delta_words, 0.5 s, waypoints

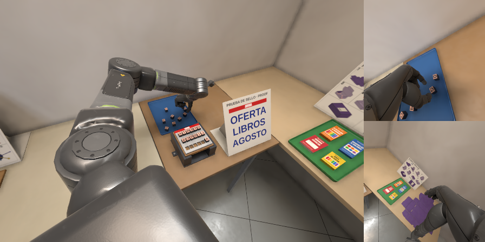R 565 -23 82, 0 100 0, 79 0 61, 96, tips 15 -12 123, 21 106 124, 4 106 125, -13 107 122, -28 104 102. L 18 558 619, 0 100 -1, 65 -1 -76, 14, tips 15 -26 124, 15 -67 125, 6 -43 74, -10 -41 66, -21 -40 59. Base. Head 52 47. Camera 623, 0 73 69, 100 0 0

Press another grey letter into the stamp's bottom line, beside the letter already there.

R left 1 near 1 tipaway 0 L left 1 down 21 away 3 ccw 3 open 1t500500500i500500500m500500500r500500500l500500499 B500500500
